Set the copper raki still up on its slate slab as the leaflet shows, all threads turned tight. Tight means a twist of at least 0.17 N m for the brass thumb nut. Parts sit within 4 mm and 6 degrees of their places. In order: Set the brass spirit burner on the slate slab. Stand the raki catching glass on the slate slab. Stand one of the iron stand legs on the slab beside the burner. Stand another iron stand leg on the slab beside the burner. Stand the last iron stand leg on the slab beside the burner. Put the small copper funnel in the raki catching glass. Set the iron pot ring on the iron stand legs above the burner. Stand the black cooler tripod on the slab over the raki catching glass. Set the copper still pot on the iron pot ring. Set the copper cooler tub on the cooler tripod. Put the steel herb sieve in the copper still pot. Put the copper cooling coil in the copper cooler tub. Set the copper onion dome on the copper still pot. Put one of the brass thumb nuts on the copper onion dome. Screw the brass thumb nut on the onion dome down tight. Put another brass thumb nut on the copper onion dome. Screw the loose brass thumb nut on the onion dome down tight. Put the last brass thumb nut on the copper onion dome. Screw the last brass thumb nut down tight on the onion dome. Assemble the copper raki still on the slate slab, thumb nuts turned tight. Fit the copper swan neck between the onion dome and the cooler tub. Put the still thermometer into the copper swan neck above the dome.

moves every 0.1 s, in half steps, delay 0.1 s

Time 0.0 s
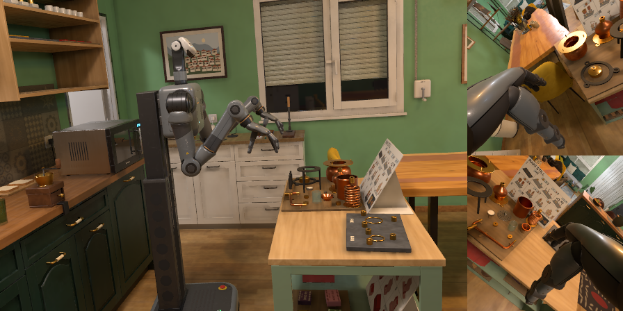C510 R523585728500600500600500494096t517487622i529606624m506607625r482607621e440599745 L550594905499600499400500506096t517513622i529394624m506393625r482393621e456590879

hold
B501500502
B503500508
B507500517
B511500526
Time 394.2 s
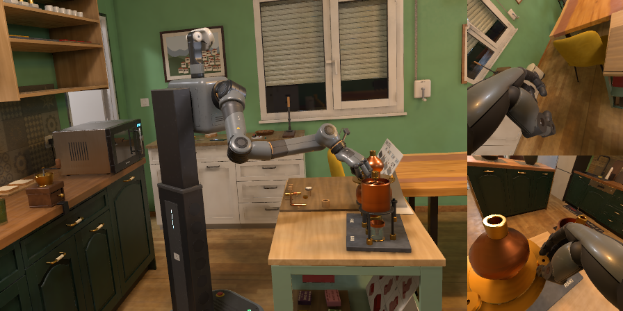C510 R615608663539591514531501405017t516531623i525565624m506564624r487540560e498573673 L489568906500600499418499442017t517477608i526431609m506456575r487460567e411575856

R503502508498576501500t502511497i499494498m500495498
Rt503515496i499492498m500494498r500501499
R500502500501508502500t503517495i499491498m500492497r500501499
Rm500491497r500501499
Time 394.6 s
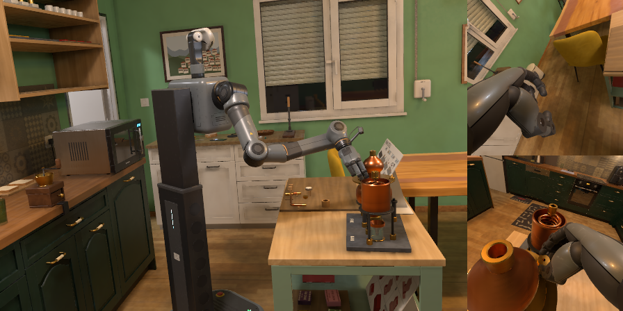C510 R615609663541591491479500402017t516531623i525566624m506564624r487541558e512580684 L489568907500600499418499442017t517477608i526431609m506456575r487460567e411575856

Rt503513496i499493498m500494498r500501499
R500502500500498500500t501506499i500497499m500497499
R499502498500496500500t499500500i500501500m500501500r500499501
R499502496501482502500t500499500i500501500m500502500r500499501
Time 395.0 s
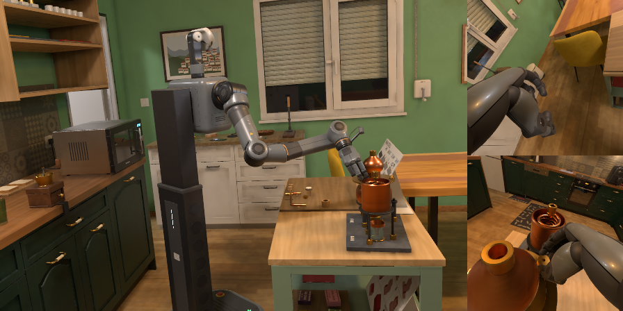C510 R615609663540591491478500403017t516531623i525565624m506564624r486542557e513580684 L489568906500600499418499442017t517477608i526431609m506456575r487460567e411575856

R499502496501466502500t500499500i500502500m500502500
R500500494502440499500t500498500i500502500m500503500e437476451
R499498492502412499500
R499496492500398500500e421440424
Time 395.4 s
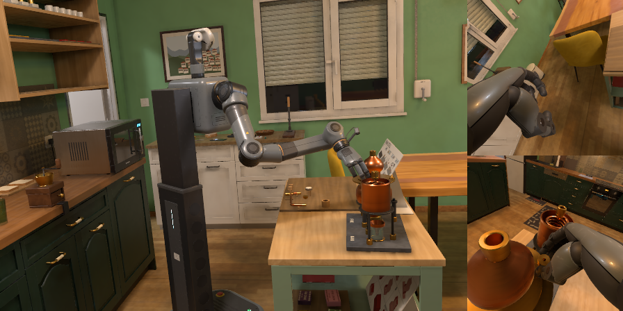C510 R615609663541591502504501400022t516529623i525567624m506566624r487541558e505577679 L489568907500600499418499442017t517477608i526431609m506456575r487460567e411575856

R501498491499396498500i500499500m500499500e440422422
R505496492501404497500m500499500
R507494495502416499500
R510492498502422499500t500499500r500500502
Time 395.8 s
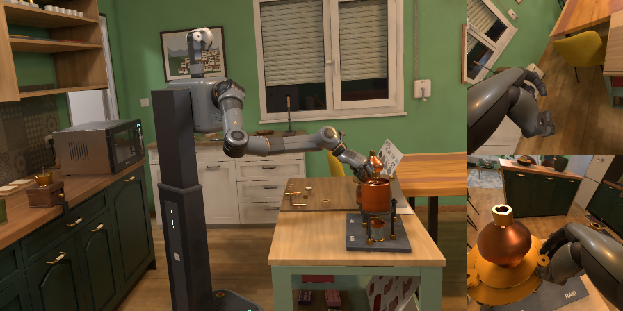C510 R615609662529591529569501428023t516528623i525567624m506567624r487541558e493562663 L489568906500600499418499442017t517477608i526431609m506456575r487460567e411575856

R508498497502428499500
R502502495500434500500e544424473
R502502495500438500500
R504500499501454497500i500501500m500501501r500499502
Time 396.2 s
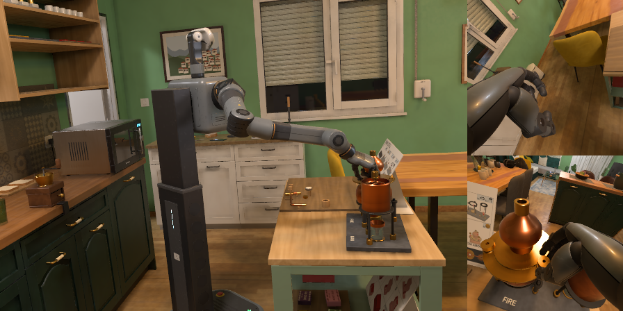C510 R615609661510591540596502473024t516526623i525567624m506567624r487541559e500542653 L489568906500600499418499442017t517477608i526431609m506456575r487460567e411575856

R503498501501478497500t501499500r500499504
R498500501500494500500r500499504
hold
Rr500500504
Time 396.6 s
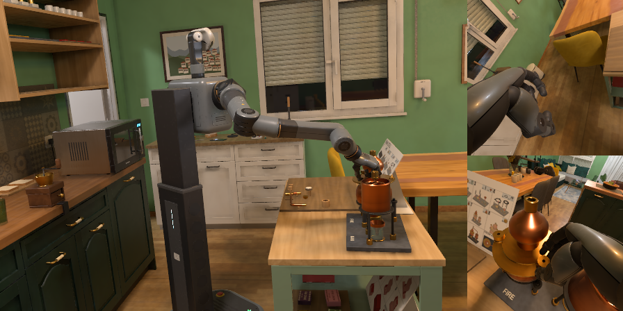C510 R615609661502591542600501494026t517526623i525568624m506568624r487540563e504543654 L489568906500600499418499442017t517477608i526431609m506456575r487460567e411575856

R500500500500502500500t500502500i500498500m500499500
R500500500500504500500t501511497i500495499m500495498r500500501
R498500501500514500500t500502500i500498500m500497500r500500501
R498498501500530500500t500506498i500498499m500497499
